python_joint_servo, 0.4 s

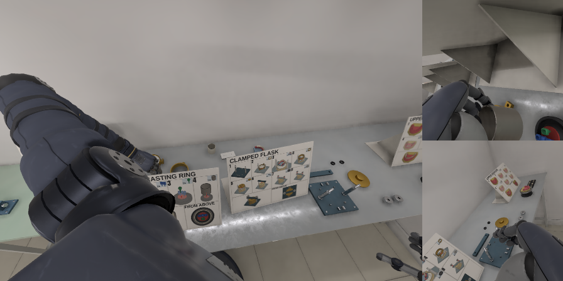R joints -18 23 23 141 48 -64 58, 430 -254 361, 41 73 -55, 86 -51 -2, 96, tips 15 -12 123, 21 106 124, 4 106 125, -13 107 122, -28 104 102. L joints 21 97 -94 89 9 44 -4, 213 520 122, 34 3 -94, -11 99 -1, 33, tips 15 -13 124, 16 -78 126, 7 -45 63, -10 -43 56, -22 -42 51. Torso joints 928. Base. Head 41 49. Camera 109 52 787, 50 43 -75, 66 -75 0
right.servo_j([-0.311, 0.405, 0.403, 2.454, 0.833, -1.120, 1.018])
right.gripper.move(0.096)
right.move_thumb(0.015, -0.012, 0.123)
right.move_index(0.021, 0.106, 0.124)
right.move_middle(0.004, 0.106, 0.125)
right.move_ring(-0.013, 0.107, 0.122)
right.move_little(-0.028, 0.104, 0.102)
left.servo_j([0.366, 1.701, -1.641, 1.555, 0.148, 0.767, -0.063])
left.gripper.move(0.033)
left.move_thumb(0.015, -0.013, 0.124)
left.move_index(0.016, -0.078, 0.126)
left.move_middle(0.007, -0.045, 0.063)
left.move_ring(-0.010, -0.043, 0.056)
left.move_little(-0.022, -0.042, 0.051)
torso.move(0.928)
base.move(0.000, 0.000, 0.000)
head.move(0.720, 0.852)

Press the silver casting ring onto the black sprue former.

right.servo_j([-0.313, 0.405, 0.406, 2.453, 0.835, -1.118, 1.016])
left.servo_j([0.335, 1.604, -1.732, 1.376, 0.316, 0.862, -0.190])
left.gripper.move(0.018)
left.move_thumb(0.016, -0.034, 0.121)
left.move_index(0.017, -0.058, 0.122)
left.move_little(-0.021, -0.041, 0.052)
head.move(0.718, 0.851)
